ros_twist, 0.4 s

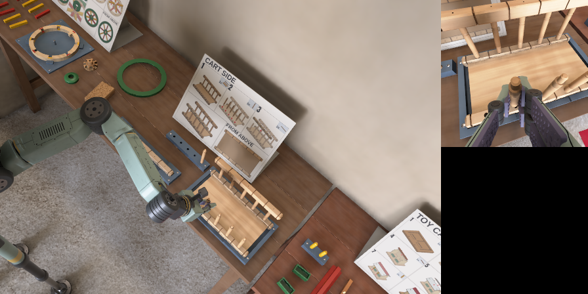R 578 -568 92, 62 -30 -72, -43 -90 0, 10. Base. Camera 128 -698 1213, 50 17 -85, 56 -81 17

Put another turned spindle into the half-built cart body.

twist: {linear: {x: -0.002, y: -0.005, z: -0.019}, angular: {x: 0.00, y: 0.00, z: 0.00}}
gripper: {position: 0.000}
cmd_vel: {linear: {x: 0.000, y: 0.000}, angular: {z: 0.000}}
